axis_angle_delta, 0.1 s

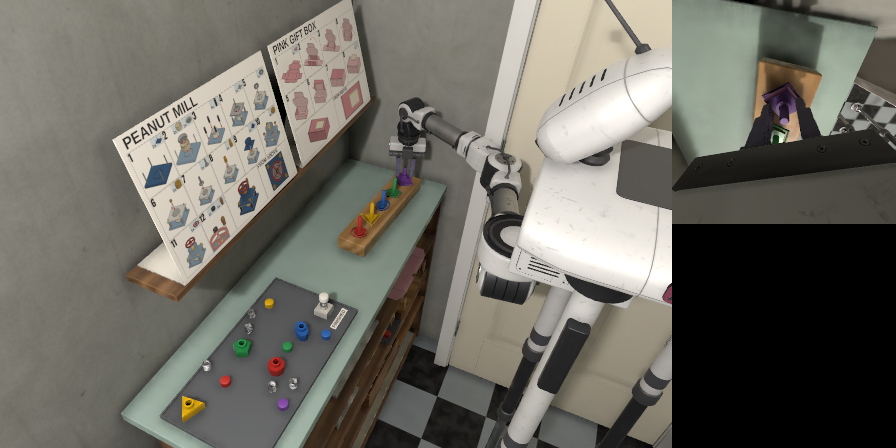R 641 -534 82, 0 0 -100, -94 -35 0, 32. Base. Camera 233 817 1015, 34 -69 -64, -90 -44 1

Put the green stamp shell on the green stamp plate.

position: 0.0 0.0 1.3
base: 0.0 0.0 0.0
